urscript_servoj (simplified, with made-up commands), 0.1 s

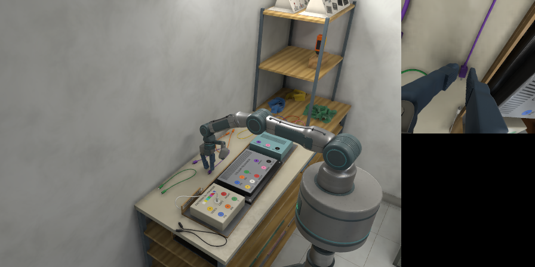R joints 24 86 39 8 67 -106, 676 -254 32, -13 20 -97, -97 20 17, 21. Torso joints 337. Base. Camera 260 1272 1325, 25 -80 -55, -96 -29 -2
servoj([0.4215, 1.4924, 0.6797, 0.1414, 1.1749, -1.8465])
rq_move(196)
set_torso([0.337])
set_base([0.000, 0.000, 0.0000])

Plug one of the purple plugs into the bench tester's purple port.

servoj([0.4220, 1.5147, 0.6704, 0.1410, 1.1582, -1.8488])
set_base([0.000, 0.000, -0.0002])
